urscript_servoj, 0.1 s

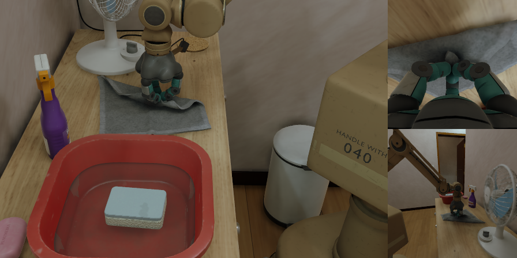R joints 50 53 139 0 90 -120, 424 -465 42, 0 0 -100, 34 94 0, 4, tips 0 -14 114, 10 6 113, -10 6 113. Torso joints 100. Camera 1014 226 624, -57 -56 -60, -71 70 3
servoj([0.8678, 0.9251, 2.4318, -0.0005, 1.5721, -2.0905])
rq_move(248)
set_thumb([0.000, -0.014, 0.114])
set_index([0.010, 0.006, 0.113])
set_middle([-0.010, 0.006, 0.113])
set_torso([0.100])

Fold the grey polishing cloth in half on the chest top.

servoj([0.8692, 0.9262, 2.4327, 0.0009, 1.5716, -2.0913])
rq_move(255)
set_thumb([0.000, -0.003, 0.104])
set_index([-0.006, -0.003, 0.095])
set_middle([0.007, -0.004, 0.094])
